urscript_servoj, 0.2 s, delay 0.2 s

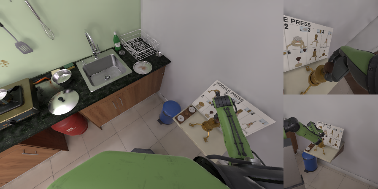R joints 3 36 93 -103 100, 387 -486 255, 0 0 -100, -25 -97 0, 39, tips 15 19 124, 24 73 125, 6 74 125, -11 43 56. Torso joints 938. Base. Camera 120 4 919, 53 4 -84, 7 -100 0
servoj([0.0454, 0.6366, 1.6223, -1.8038, 1.7467])
rq_move(150)
set_thumb([0.015, 0.019, 0.124])
set_index([0.024, 0.073, 0.125])
set_middle([0.006, 0.074, 0.125])
set_ring([-0.011, 0.043, 0.056])
set_torso([0.938])
set_base([0.000, 0.000, 0.0000])

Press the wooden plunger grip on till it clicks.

servoj([0.0475, 0.6331, 1.6192, -1.8017, 1.7463])
rq_move(147)
set_thumb([0.015, 0.018, 0.124])
set_index([0.024, 0.075, 0.125])
set_middle([0.006, 0.075, 0.125])
set_base([0.000, 0.000, 0.0004])
